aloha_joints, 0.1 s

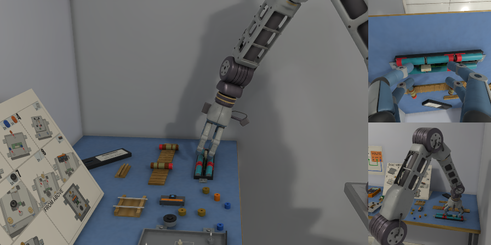R joints 35 28 118 37 24 -155, 782 -256 42, 34 6 -94, 3 100 8, 67, tips 18 -40 146, 18 43 147, -18 42 146, -18 -42 146. Torso joints 332. Base. Camera 746 833 492, 9 -94 -32, -100 -9 0
[0.608, 0.489, 2.063, 0.647, 0.416, -2.711, 0.53, 0.018, -0.040, 0.146, 0.018, 0.043, 0.147, -0.018, 0.042, 0.146, -0.018, -0.042, 0.146, 0.332, 0.000, 0.000, 0.000]

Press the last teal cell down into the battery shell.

[0.629, 0.497, 2.052, 0.709, 0.472, -2.777, 0.57, 0.019, -0.045, 0.148, 0.018, 0.042, 0.147, -0.018, 0.042, 0.146, -0.018, -0.042, 0.146, 0.331, 0.000, 0.000, 0.000]
